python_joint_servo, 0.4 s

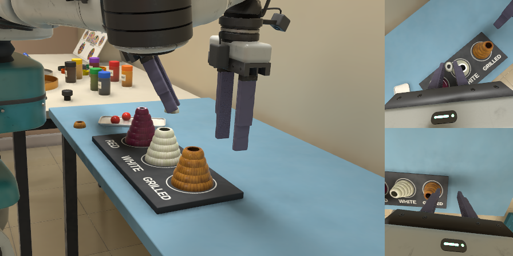R joints 82 86 -73 120 93 -97 46, 349 -400 125, 0 0 -100, -22 -98 0, 55. L joints 87 -2 -86 105 62 -83 66, 384 -161 125, 36 -31 -88, -65 -76 0, 29. Torso joints 380. Camera -146 -954 361, 57 77 -29, 81 -58 5
right.servo_j([1.423, 1.502, -1.283, 2.091, 1.632, -1.699, 0.810])
right.gripper.move(0.055)
left.servo_j([1.513, -0.035, -1.500, 1.832, 1.086, -1.456, 1.160])
left.gripper.move(0.029)
torso.move(0.380)

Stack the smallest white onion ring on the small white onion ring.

right.servo_j([1.422, 1.502, -1.283, 2.093, 1.631, -1.696, 0.811])
left.servo_j([1.491, -0.131, -1.538, 1.821, 1.050, -1.440, 1.187])
left.gripper.move(0.028)
